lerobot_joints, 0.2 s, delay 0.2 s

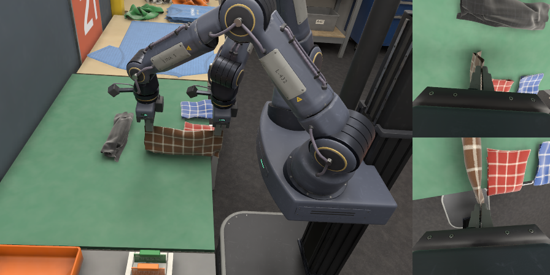R joints -48 39 -10 121 -26 45 62, 309 -43 853, 0 -20 -98, 0 -98 20, 2. L joints -35 57 -17 79 9 50 19, 518 -44 852, 0 -20 -98, 0 -98 20, 3. Torso joints 474. Base. Camera 388 756 1443, -4 -79 -61, -100 0 7
{"right_j1.pos": -48.3, "right_j2.pos": 38.8, "right_j3.pos": -9.8, "right_j4.pos": 120.6, "right_j5.pos": -26.0, "right_j6.pos": 44.9, "right_j7.pos": 62.0, "right_grip.pos": 2, "left_j1.pos": -34.7, "left_j2.pos": 56.6, "left_j3.pos": -17.4, "left_j4.pos": 79.1, "left_j5.pos": 8.8, "left_j6.pos": 49.7, "left_j7.pos": 18.7, "left_grip.pos": 2, "t1.pos": 474.5, "forward.pos": 0.0, "left.pos": 0.0, "turn_left.pos": 0.0}

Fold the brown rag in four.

{"right_j1.pos": -53.7, "right_j2.pos": 50.9, "right_j3.pos": -10.5, "right_j4.pos": 113.1, "right_j5.pos": -26.0, "right_j6.pos": 50.1, "right_j7.pos": 68.0, "right_grip.pos": 0, "left_j1.pos": -23.9, "left_j2.pos": 54.9, "left_j3.pos": -10.9, "left_j4.pos": 85.4, "left_j5.pos": 15.0, "left_j6.pos": 40.9, "left_j7.pos": 6.2, "left_grip.pos": 2, "t1.pos": 474.2, "forward.pos": 0.0, "left.pos": 0.0, "turn_left.pos": 0.0}
